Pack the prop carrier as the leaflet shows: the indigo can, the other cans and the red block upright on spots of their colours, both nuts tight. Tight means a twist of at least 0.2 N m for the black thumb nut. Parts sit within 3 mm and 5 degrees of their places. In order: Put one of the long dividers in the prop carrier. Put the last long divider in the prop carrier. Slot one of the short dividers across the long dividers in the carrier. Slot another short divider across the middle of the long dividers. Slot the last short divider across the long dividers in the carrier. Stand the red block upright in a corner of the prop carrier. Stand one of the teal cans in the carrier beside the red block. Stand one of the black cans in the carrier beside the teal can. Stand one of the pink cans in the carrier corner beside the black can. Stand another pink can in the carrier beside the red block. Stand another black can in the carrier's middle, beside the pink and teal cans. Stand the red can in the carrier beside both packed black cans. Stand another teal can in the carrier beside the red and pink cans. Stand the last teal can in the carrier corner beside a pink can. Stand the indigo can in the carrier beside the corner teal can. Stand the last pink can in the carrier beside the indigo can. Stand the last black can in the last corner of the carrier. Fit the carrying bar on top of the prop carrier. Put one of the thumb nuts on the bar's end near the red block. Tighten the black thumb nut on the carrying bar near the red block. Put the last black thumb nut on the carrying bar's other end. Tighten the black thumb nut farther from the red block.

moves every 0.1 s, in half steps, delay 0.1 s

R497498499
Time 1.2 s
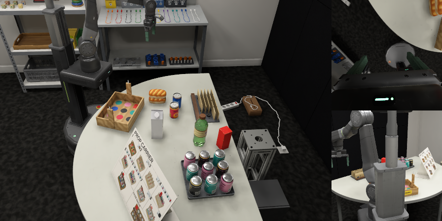C541 R474720705500600500467500405110e389624696

R497494499
R500480500e500482500
R500462500e500464500
R497454499e500456500
R497458499e500458500
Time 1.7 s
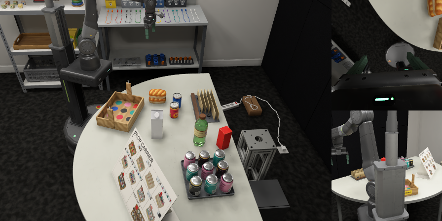C541 R474711705500600500467500405110e389618696

R497468499e503462501
R499484498e503478501
hold
hold
hold
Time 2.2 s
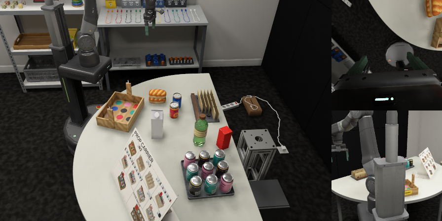C541 R474709705500600500467500405110e390613696

hold
R498498501
B500503496
B501510488
B503518479
B505525471
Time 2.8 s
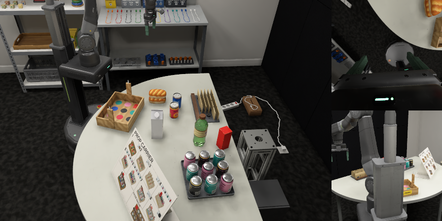C541 R477708704500600500463500407110e391613698

B506532462
B507539454
B508545447
B510550441
B511555434
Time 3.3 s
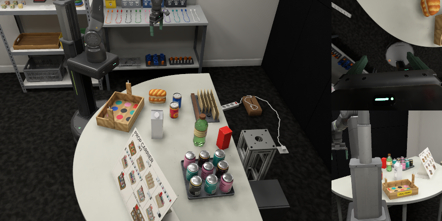C541 R488708700500600500448500415110e404613709

B512559429
B513563425
B515565422
B515567420
B515568419
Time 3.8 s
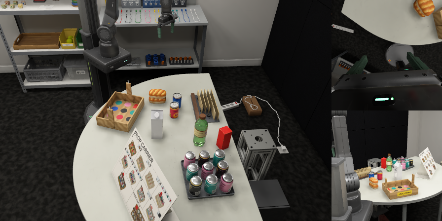C541 R506708687500600500424500435110e426613722

B515568419
B515567420
B514565422
B513563424
B513560428
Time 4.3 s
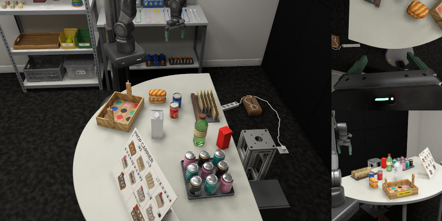C541 R519708671500600500408500461110e453613727

B512556433
B510551439
B509545446
B507539453
B506533460
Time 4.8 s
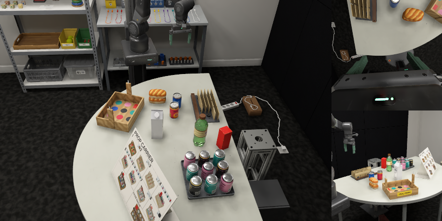C541 R525708658500600500402500479110e473613726

B505527468
B503519477
B501511487
hold
hold
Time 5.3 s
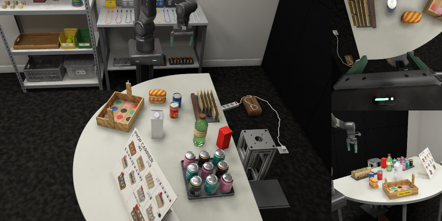C541 R526708653500600500401500487110e480613724

hold
hold
hold
hold
R500500500500500500481
R507506495
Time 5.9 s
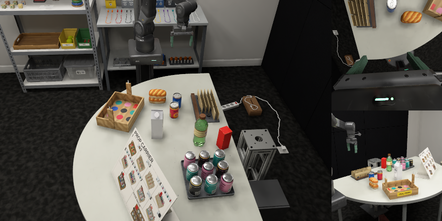C541 R526708653500600500401500487110e480613724

R516516485500500500462
R532534471
R547550459500502500463
R562564449
R572572441499502498480
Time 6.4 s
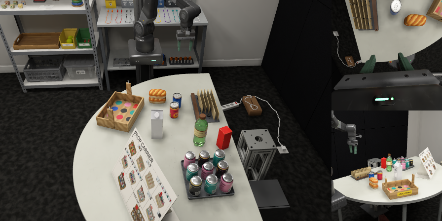C541 R534717646499600500401499487052e491619713

R575576438499504498500
R573576438500504500481
R573574438
R575574438497502499500
R575574438
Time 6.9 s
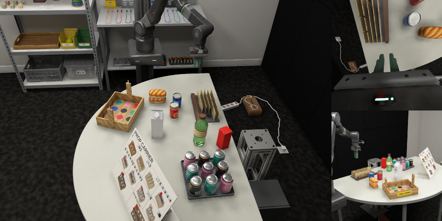C541 R555738628499600501401499490014e512637694

R573574438499502498500
R572574437499502498500
R573572438499502498500
R565566446499502498500
R555556454
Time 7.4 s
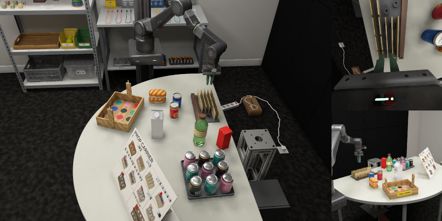C541 R577761610499600501400499492014e528664679

R537536467497502499500
R523520481
R510506492
R501502497499500498500
hold
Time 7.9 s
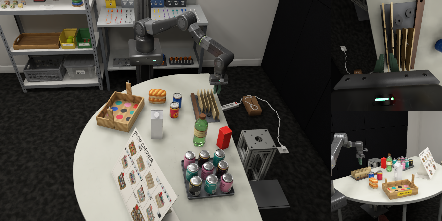C541 R583767605500600500400500493014e533676675

hold
hold
hold
R497496503
R495494504
hold
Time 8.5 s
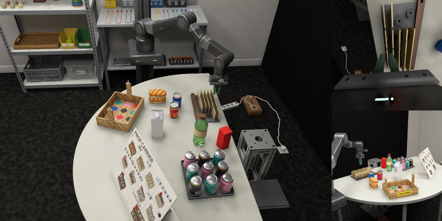C541 R583766605500600500400500493014e532675676

hold
hold
R498508501
R498522501
R498540501500502500500
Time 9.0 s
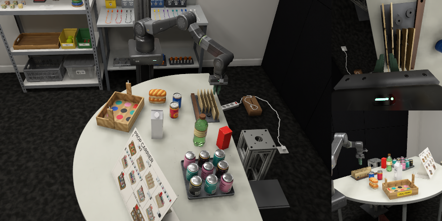C541 R583770605500600500400500493014e533676675

R499552503
R499556503
R498548501
R498536501
R498522501500500500486
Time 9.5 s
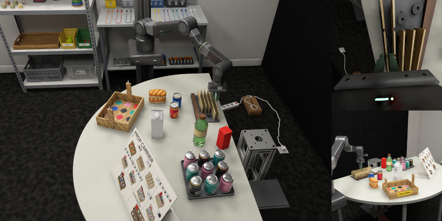C541 R583782605500600500400500493014e535684673

R499510503
R499502503
hold
hold
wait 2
R498484501
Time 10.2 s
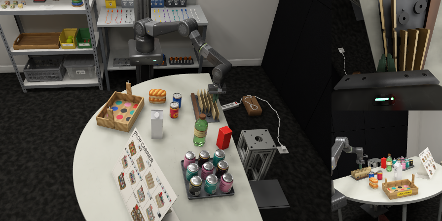C541 R583784605500600501400500493003e535685673

R498468501
R496440501
R494420502
R487414500500502500500
R473424497
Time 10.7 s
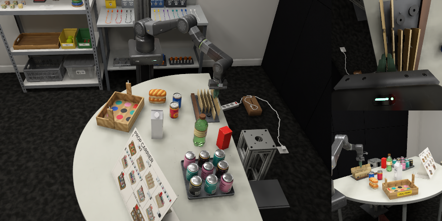C541 R583770605500600500400500494003e532675675

R446436493500504500500
R417446489500506500500
R394462484500508500500
R380476483498508501500
R376488482498508501500
